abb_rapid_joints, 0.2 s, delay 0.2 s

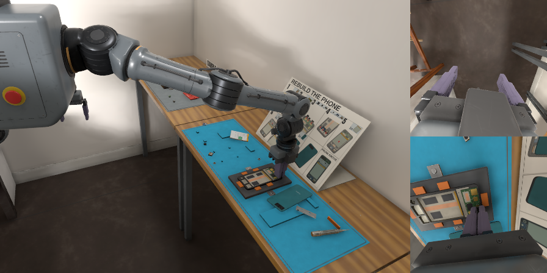R joints -60 63 49 45 -71 1 -173, 2 -817 855, 0 0 -100, 26 -97 0, 6. L joints 22 -7 -41 87 26 -110 15, 463 -22 894, 0 0 -100, 0 -100 0, 94. Torso joints 478. Base. Camera -787 -368 1572, 82 -17 -55, -18 -98 3
T_ROB_R: MoveAbsJ [-60.4,62.6,48.8,44.8,-70.6,0.6,-172.7], vmax, fine, tool0;
T_ROB_R: g_MoveTo 6.4;
T_ROB_L: MoveAbsJ [21.6,-7.1,-40.5,86.9,26.5,-109.8,15.2], vmax, fine, tool0;
T_ROB_L: g_MoveTo 94.0;
Set_torso [478.0];
Set_base [0.0,0.0,0.0];

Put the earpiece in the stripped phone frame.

T_ROB_R: MoveAbsJ [-60.9,62.6,48.7,45.0,-70.4,1.0,-172.4], vmax, fine, tool0;
T_ROB_R: g_MoveTo 6.5;
Set_torso [475.2];
Set_base [0.1,0.0,0.0];
